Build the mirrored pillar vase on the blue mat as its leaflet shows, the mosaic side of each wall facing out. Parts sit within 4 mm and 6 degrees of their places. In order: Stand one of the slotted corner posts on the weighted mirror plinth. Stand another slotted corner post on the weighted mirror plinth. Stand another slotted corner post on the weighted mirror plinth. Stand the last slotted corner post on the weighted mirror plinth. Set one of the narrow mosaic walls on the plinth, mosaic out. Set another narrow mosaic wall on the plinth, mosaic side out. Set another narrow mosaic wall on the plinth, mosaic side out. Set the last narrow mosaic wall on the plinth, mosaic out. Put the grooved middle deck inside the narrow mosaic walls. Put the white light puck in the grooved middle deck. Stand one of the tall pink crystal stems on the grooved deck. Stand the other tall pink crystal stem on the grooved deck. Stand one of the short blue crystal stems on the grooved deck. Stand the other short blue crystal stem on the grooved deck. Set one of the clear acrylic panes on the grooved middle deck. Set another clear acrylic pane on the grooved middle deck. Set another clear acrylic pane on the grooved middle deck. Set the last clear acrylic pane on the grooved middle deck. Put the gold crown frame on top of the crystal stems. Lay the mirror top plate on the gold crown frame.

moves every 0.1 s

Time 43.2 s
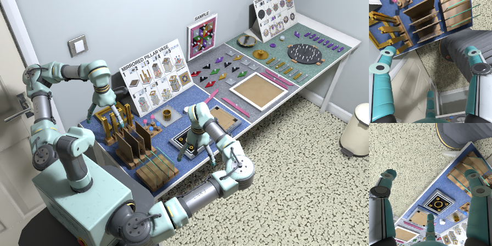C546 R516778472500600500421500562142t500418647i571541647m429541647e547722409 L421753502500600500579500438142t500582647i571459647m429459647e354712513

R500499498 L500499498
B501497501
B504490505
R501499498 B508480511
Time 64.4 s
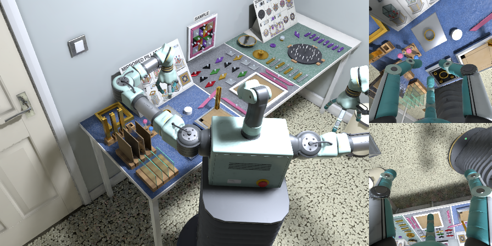C546 R676765514500600500400500504142t500418647i571541647m429541647e706732456 L478781571500600500573499569040t500528647i524486646m476486647e439726515

L426498474
L426497474500501500500
L426498474
L426497475
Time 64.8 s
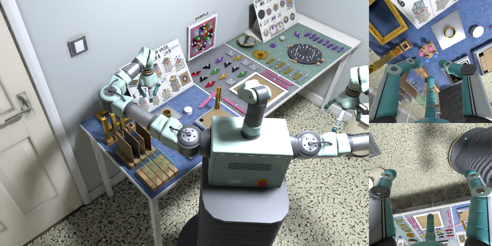C546 R676765514500600500400500504142t500418647i571541647m429541647e706732456 L456780563501600500573499568040t500528647i524486646m476486647e428727500

L427497474500501501500
L428497475
L430497475
L437498478
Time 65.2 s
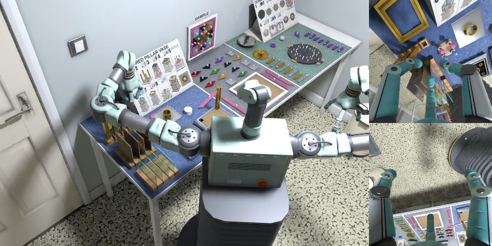C546 R676765514500600500400500504142t500418647i571541647m429541647e706732456 L434780556500600500574500568040t500528647i524486646m476486647e422728488

L448498482
L463498486
hold
hold
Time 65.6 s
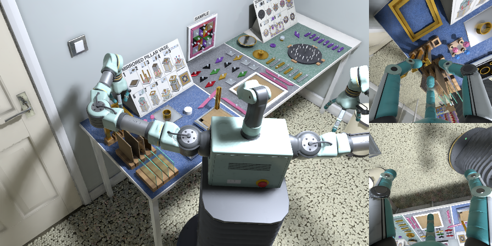C546 R676765514500600500400500504142t500418647i571541647m429541647e706732456 L423780552500600500574500567040t500528647i524486646m476486647e420730482

L497498498
hold
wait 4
L502499499
hold
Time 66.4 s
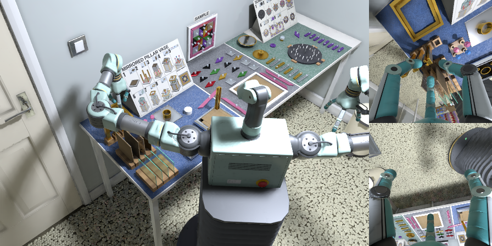C546 R676765514500600500400500504142t500418647i571541647m429541647e706732456 L422779552500600500574500568040t500528647i524486646m476486647e420730482

L502499499
hold
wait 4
L500509499
L499521499500499500500
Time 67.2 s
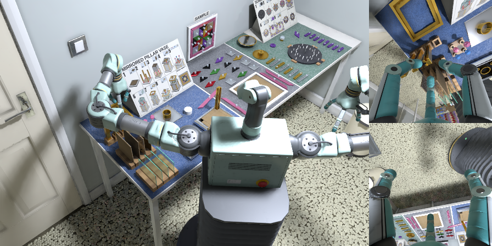C546 R676765514500600500400500504142t500418647i571541647m429541647e706732456 L423780552500600500574500567040t500528647i524486646m476486647e420730482

L499537499
L499550499
L500558499500499500500
L500560499
